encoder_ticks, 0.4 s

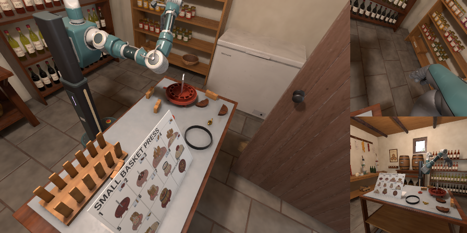R joints -43 86 89 105 118 -101 -22, 339 -382 1160, 1 -1 -100, 70 72 0, 96, tips 15 -12 123, 21 106 124, 4 106 125, -13 107 122, -28 104 102. Torso joints 629. Base. Camera -601 -914 1549, 64 27 -72, 47 -88 8
1560,3023,3058,3242,3395,896,1797,96,15,-12,123,21,106,124,4,106,125,-13,107,122,-28,104,102,629,0,0,2048

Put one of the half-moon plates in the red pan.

1561,3025,3059,3245,3396,896,1802,96,15,-12,123,21,106,124,4,106,125,-13,107,122,-28,104,102,629,44,-62,2049
